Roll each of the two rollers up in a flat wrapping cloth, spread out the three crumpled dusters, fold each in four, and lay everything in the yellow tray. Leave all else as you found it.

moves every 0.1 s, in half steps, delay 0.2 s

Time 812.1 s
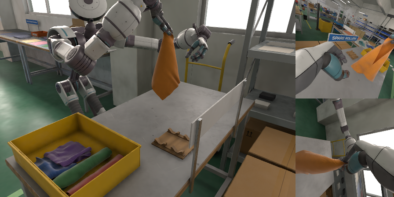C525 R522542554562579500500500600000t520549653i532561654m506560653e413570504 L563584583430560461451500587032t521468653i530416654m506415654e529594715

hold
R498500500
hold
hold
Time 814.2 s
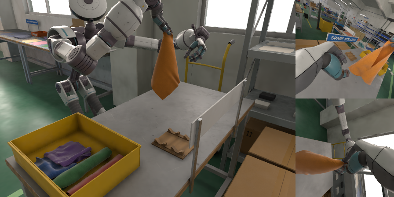C525 R522542555562579504493500600000t520549653i532560654m506560653e415570505 L559583580429557459450499587028t522466653i530418654m506416654e529594714

R500500500500488500500 L461470478498512502500
R500500500500488502500 L461470478498512502500
R500500498500488502500 L459472478500512502500
R500500498500486500500 L461472478500512502500
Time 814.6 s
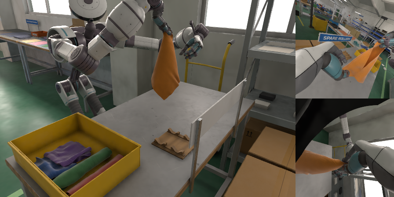C525 R522542555561579511482500598000t520549653i532560654m506560653e417570507 L550576575424556466459500591029t521467653i530417654m506417654e531592709

R500500498500486500500 L461472478500512502500
R500500498500488500500 L461470478500512502500
R502498500500488500500 L459472478500512502500
R500500500500488500500t505529488 L464476483500510502500
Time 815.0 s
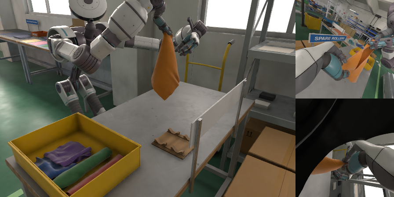C525 R522542554559579517473500596000t520549653i532560654m506560653e419570508 L541570570421555473467500594030t521467653i530417654m506417654e532591702

R500500500498490500500 L470478486498508502500
R500500498498494500500 L479484489498506502500e502492486
R500500500500496500500 L485490492500504502500
R500500500
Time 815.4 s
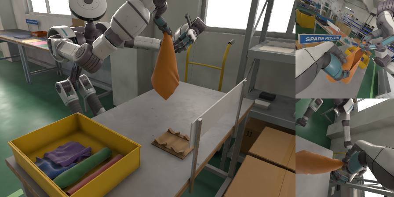C525 R522542554558579522465500594000t520549653i532560654m506560653e421569510 L534565567419554478474500597030t521467653i530417654m506417654e533590696

hold
L500500500
hold
hold
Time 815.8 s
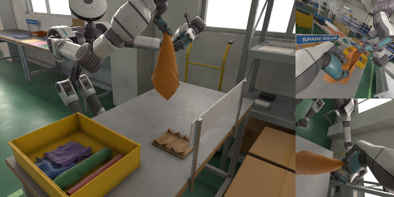C525 R522542554557579523463500593000t520549653i532560654m506560653e422569510 L532563565418553480476500597030t521467653i530417654m506417654e533589695

hold
hold
hold
hold
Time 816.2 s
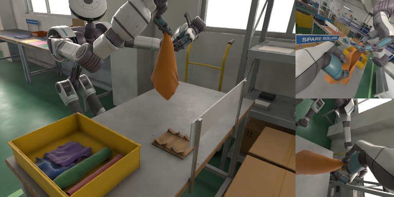C525 R522542554557579523463500593000t520549653i532560654m506560653e422569510 L532563566418553479476500597030t521467653i530417654m506417654e533589695

hold
hold
hold
hold
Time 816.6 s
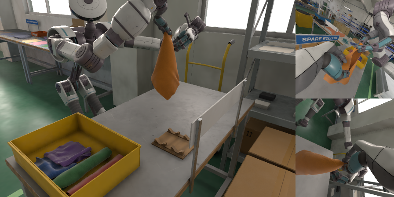C525 R522542554557579523463500593000t520549653i532560654m506560653e422569510 L532563566418553479476500597030t521467653i530417654m506417654e533589695

hold
hold
hold
hold
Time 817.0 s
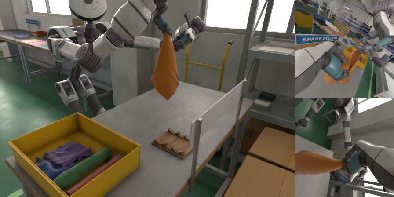C525 R522542554557579523463500593000t520549653i532560654m506560653e422569510 L532563566418553479476500597030t521467653i530417654m506417654e533589695

L501498506500496500500
L504496515500492500500
L507494523500486500500
L506492529500480500500
L502490533500476500500
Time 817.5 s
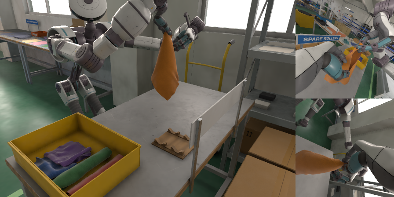C525 R522542554557579523463500593000t520549653i532560654m506560653e422569510 L532563567418553477473499596030t521467653i530417654m506417654e533589698

L495490536500474500500
L487492535500474500500
L480494532500474500500
L480496528500478500500
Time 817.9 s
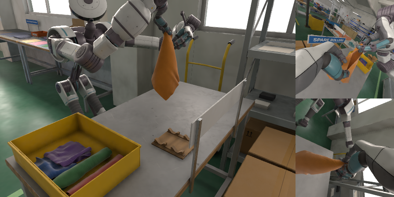C525 R522542554557579523463500593000t520549653i532560654m506560653e422569510 L533561573423553465458499591030t521467653i530417654m506417654e531588711

L483498522500482500500
L488498514500486500500e490484541
Re498494498 L490498511500490500500
hold
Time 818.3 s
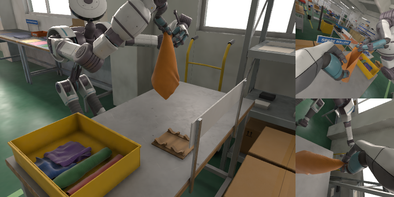C525 R522542555557579523463500593000t520549653i532560654m506560653e422569510 L529560578430553452444500583030t521467653i530417654m506417654e528586724

hold
hold
hold
hold
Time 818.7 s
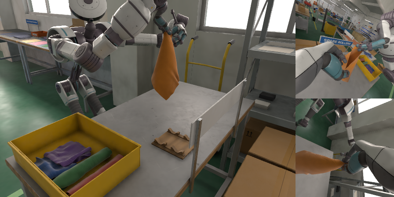C525 R522542555557579523463500593000t520549653i532560654m506560653e421568510 L528560579432553449440500580030t521467653i530417654m506417654e527584728

hold
hold
hold
hold
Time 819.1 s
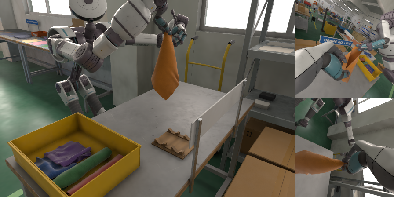C525 R522542554557579523463500593000t520549653i532560654m506560653e421568510 L528560579432553449440500580030t521467653i530417654m506417654e527584728

hold
hold
hold
hold
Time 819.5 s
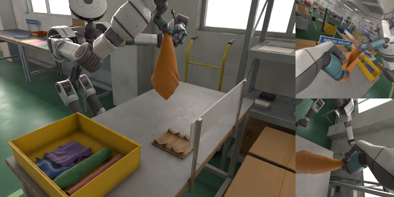C525 R522542554557579523463500593000t520549653i532560654m506560653e421568510 L528560579432553449440500580030t521467653i530417654m506417654e527584728

hold
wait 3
L494500497500498500500
L491500493500494500500
R500500500 L486498488500492500500
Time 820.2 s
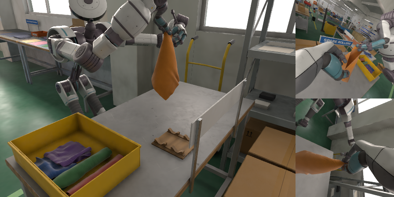C525 R522542554557579523463500593000t520549653i532560654m506560653e421568510 L528560579432553449440500580030t521467653i530417654m506417654e527584728

L482498485500490500500
L478498483500488500500
L478500483500488500500
L476500483500488498500
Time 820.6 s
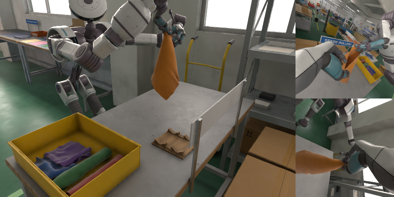C525 R522542554557579523463500593000t520549653i532560654m506560653e421568510 L525560577435553446436500577030t521467653i530417654m506417654e527583728

L476500483500486500500
L476498481500486500500
L479498479500488500500
L483500475500490500500
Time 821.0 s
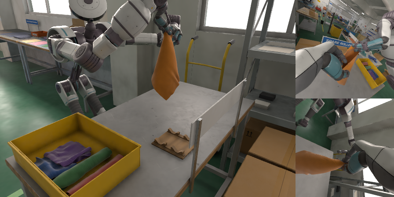C525 R522542554557579523463500593000t520549653i532560654m506560653e421568510 L521560573440553440429499571030t521467653i530417654m506417654e527582728

L492502473500490500500
L496502473500492500500
L496502473500494500500
L492506473500498500500e507496477
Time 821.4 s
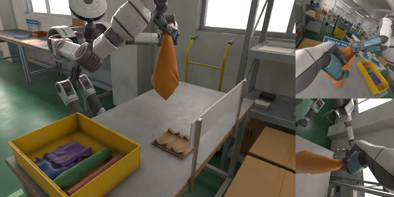C525 R522542554557579523463500593000t520549653i532560654m506560653e421568510 L518560567445553436424499565030t521467653i530417654m506417654e528581724

L490508472500502498500
L491508477500504500500
L491506481498504500500
L494506487498504500500
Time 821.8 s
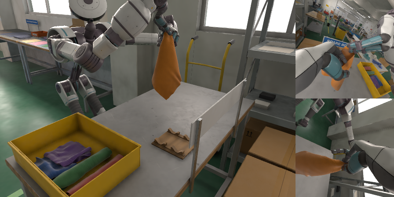C525 R522542554557579523463500593000t520549653i532560654m506560653e421568510 L516561562446553435423499563030t521467653i530417654m506417654e530580719

L495504493
hold
hold
hold
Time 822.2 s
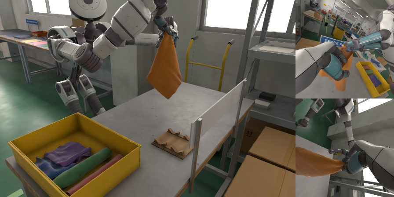C525 R522542554557579523463500593000t520549653i532560654m506560653e421568510 L515562558444553436424500566030t521467653i530417654m506417654e531582716

hold
L500500498
hold
hold
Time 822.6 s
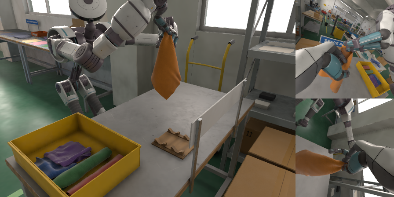C525 R522542554557579523463500593000t520549653i532560654m506560653e421568510 L515562558445553436424500566030t521467653i530417654m506417654e531582716

hold
hold
hold
hold
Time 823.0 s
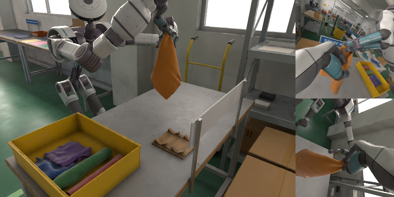C525 R522542554557579523463500593000t520549653i532560654m506560653e421568510 L515562558445553436424500566030t521467653i530417654m506417654e531582716

hold
hold
hold
hold
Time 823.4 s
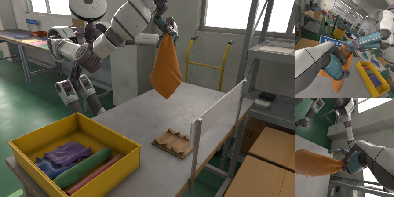C525 R522542554557579523463500593000t520549653i532560654m506560653e421568510 L515562558445553436424500565030t521467653i530417654m506417654e531582716

hold
hold
hold
hold
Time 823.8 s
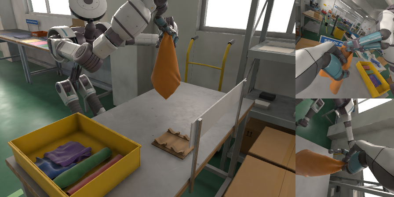C525 R522542554557579523463500593000t520549653i532560654m506560653e421568510 L515562558445553436424500566030t521467653i530417654m506417654e531582716

hold
hold
hold
hold
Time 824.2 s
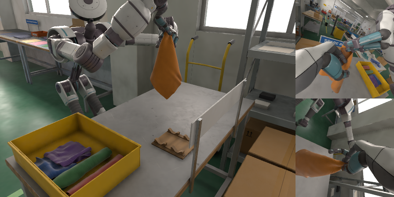C525 R522542554557579523463500593000t520549653i532560654m506560653e421568510 L515562558445553436424500565030t521467653i530417654m506417654e531582716

hold
hold
hold
hold
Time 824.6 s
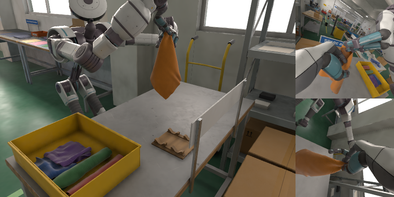C525 R522542554557579523463500593000t520549653i532560654m506560653e421568510 L515562558445553436424500565030t521467653i530417654m506417654e531582716

hold
hold
hold
hold
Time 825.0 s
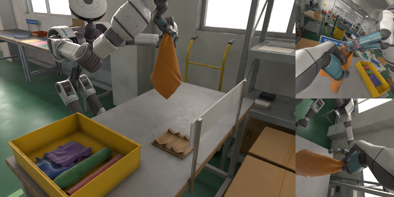C525 R522542554557579523463500593000t520549653i532560654m506560653e421568510 L515562558445553436424500565030t521467653i530417654m506417654e531582716

hold
hold
hold
hold
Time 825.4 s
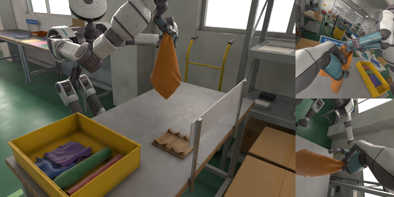C525 R522542554557579523463500593000t520549653i532560654m506560653e421568510 L515562558445553436424500566030t521467653i530417654m506417654e531582716

hold
hold
hold
hold
